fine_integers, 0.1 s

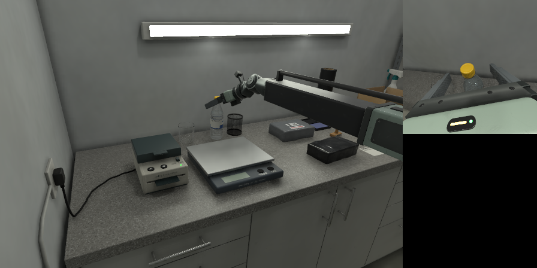R 158 -1085 182, 31 -81 -51, -94 -35 -1, 110. Camera 672 -39 531, -35 -85 -40, -92 38 0
15766,-108493,18247,19095,-13274,10981,10967

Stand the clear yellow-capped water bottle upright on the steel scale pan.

15806,-108479,15517,19062,-13251,11022,11000
